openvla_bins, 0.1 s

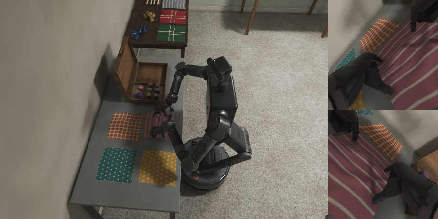R -37 54 1902, 1 63 78, -99 9 -6, 66, tips 15 -8 124, 15 102 125, 7 44 74, -10 40 66, -21 39 60. L -58 200 1786, 2 63 78, 96 21 -19, 66, tips 15 8 124, 16 -102 125, 6 -43 75, -10 -40 66, -21 -39 60. Base. Camera 2336, -2 -62 -78

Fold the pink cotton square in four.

128 128 128 129 129 127 152 128 132 128 128 124 128 128 128 128 128 128 128 128 128 128 128 128 128 128 128 127 144 128 124 128 128 133 128 128 128 128 128 128 128 128 128 128 128 128 128
